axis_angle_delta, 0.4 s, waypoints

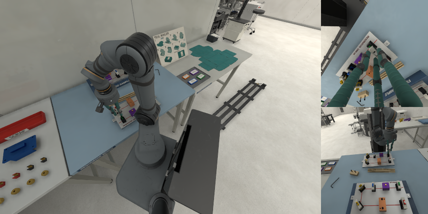R 347 -132 107, 2 0 -100, 58 81 1, 25. Base. Camera -33 101 667, 22 -54 -81, -93 -38 0

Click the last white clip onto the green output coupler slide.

position: -1.3 -0.2 -0.6; rotation: 0.00 0.06 1.00 6.2; gripper: 1.7
